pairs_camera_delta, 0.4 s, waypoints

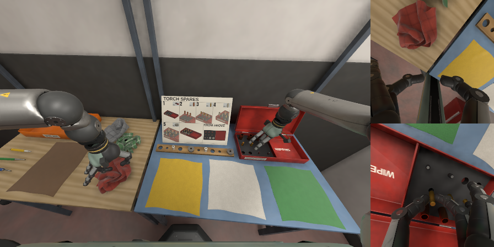R 468 111 742, -7 72 69, -93 20 -30, 8, tips 0 -14 145, 23 78 145, 0 12 147, -23 78 145. L -274 176 497, -1 71 71, 90 -31 32, 28, tips 0 24 129, 23 -102 129, 0 -22 131, -23 -103 129. Base. Head 0 45. Camera 671, 0 -70 -71

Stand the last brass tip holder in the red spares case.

R: position x=+1 y=+2 z=+1 rotation rx=-0.1 ry=-0.3 rz=-0.4 grip=-8 thumb thumb_x=+0 thumb_y=+7 thumb_z=-2 index index_x=+0 index_y=+0 index_z=+0 middle middle_x=+0 middle_y=-10 middle_z=-4 ring ring_x=+0 ring_y=+0 ring_z=+0 | L: position x=+0 y=+0 z=+0 grip=+1 thumb thumb_x=+0 thumb_y=+1 thumb_z=+1 index index_x=+0 index_y=+0 index_z=+0 middle middle_x=+0 middle_y=+0 middle_z=+0 ring ring_x=+0 ring_y=+0 ring_z=+0 | base forward=+0 left=+0 turn_left=+0.0
